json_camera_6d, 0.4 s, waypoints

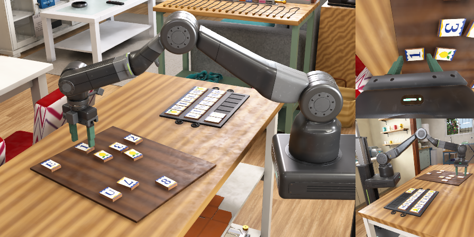R -306 70 1702, 2 90 43, 82 23 -52, 64. Camera 834, -2 -90 -43
{"arm": {"position": [-0.306, 0.070, 1.702], "rotation": [0.572, -0.367, 0.734, 0.820, 0.232, -0.523], "gripper": 0.064}}

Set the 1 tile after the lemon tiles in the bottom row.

{"arm": {"position": [-0.305, 0.085, 1.709], "rotation": [0.572, -0.367, 0.734, 0.820, 0.232, -0.523], "gripper": 0.064}}
